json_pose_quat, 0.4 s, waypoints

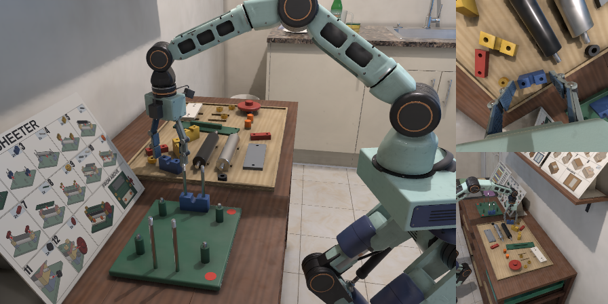R 620 -184 55, -1 0 -100, -79 61 0, 86. Base. Camera 550 827 548, -8 -90 -44, -100 10 -1
{"arm": {"position": [0.620, -0.184, 0.055], "rotation": [0.004, 0.443, -0.896, -0.001], "gripper": 0.086}, "base": [0.000, 0.000, 0.000]}

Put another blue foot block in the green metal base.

{"arm": {"position": [0.620, -0.184, 0.045], "rotation": [0.000, 0.443, -0.897, 0.000]}}
